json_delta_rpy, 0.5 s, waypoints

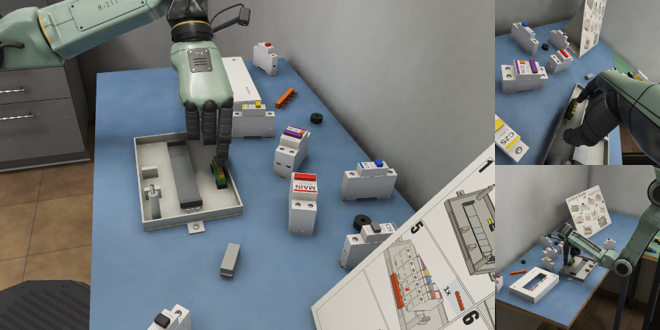R 293 -427 57, 0 -1 -100, -74 -67 1, 44, tips 19 14 149, 21 101 151, 8 52 89, -13 48 79. Base. Camera -196 -732 451, 71 35 -61, 46 -89 3

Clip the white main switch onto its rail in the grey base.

{"arm": {"position": {"x": -33.3, "y": -156.4, "z": 48.4}, "rotation": {"roll": 0.5, "pitch": -0.4, "yaw": -16.1}, "thumb": {"thumb_x": 0.0, "thumb_y": -0.8, "thumb_z": 0.0}, "index": {"index_x": -1.0, "index_y": -1.5, "index_z": -0.5}, "middle": {"middle_x": 0.0, "middle_y": 0.0, "middle_z": -0.2}, "ring": {"ring_x": 0.0, "ring_y": 0.6, "ring_z": -0.4}}, "base": {"forward": 0.2, "left": 0.0, "turn_left": 0.0}}
